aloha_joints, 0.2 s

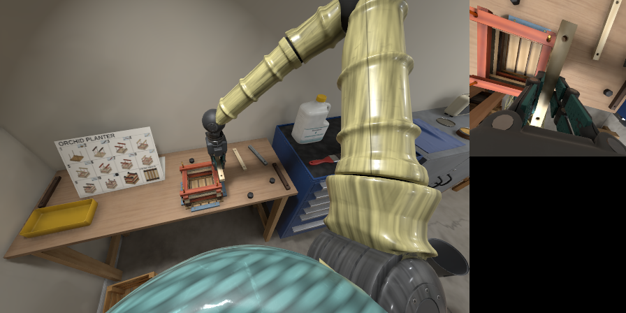R joints 133 34 28 122 109 46 -106, 620 -207 197, 0 0 -100, -23 -97 0, 21. Torso joints 793. Base. Head -27 46. Camera 122 -37 782, 62 -32 -72, -45 -89 0
[2.313, 0.588, 0.489, 2.122, 1.902, 0.800, -1.857, 0.19, 0.793, 0.000, 0.000, 0.000, -0.472, 0.803]

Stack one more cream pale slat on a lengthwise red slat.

[2.305, 0.572, 0.501, 2.117, 1.906, 0.799, -1.844, 0.00, 0.793, 0.000, 0.000, 0.000, -0.471, 0.803]
